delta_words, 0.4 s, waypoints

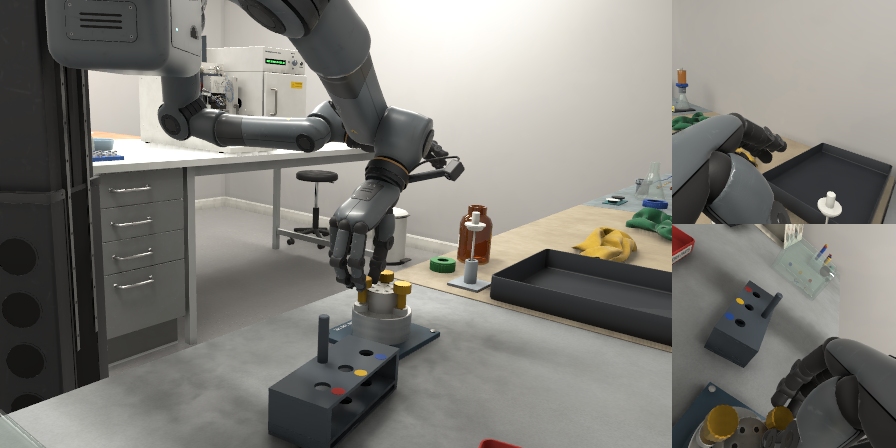R 50 241 769, 0 100 0, -67 0 -75, 20, tips 17 28 123, 25 64 125, 6 65 125, -13 41 66. L 163 122 1129, 45 64 -63, -89 32 -32, 96, tips 17 13 122, 29 -106 123, 6 -107 125, -18 -107 121. Base. Camera 337, 1 21 98, 100 -4 0

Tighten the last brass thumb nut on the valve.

R left 2 near 2 cw 48 close 20t506544478i498476490m500477488r500500495 L right 0
